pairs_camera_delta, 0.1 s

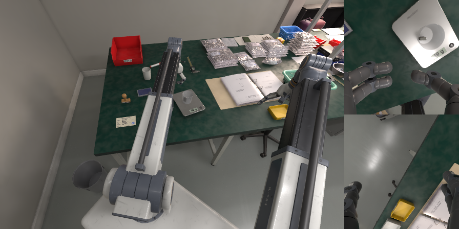R 481 -19 715, 0 61 79, -64 -61 47, 126, tips 0 -75 146, 12 74 147, -12 74 147. L 14 -192 948, 0 61 80, 95 24 -19, 26, tips 0 22 130, 12 -21 130, -12 -21 130. Camera 838, 0 -61 -79

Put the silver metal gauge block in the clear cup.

done
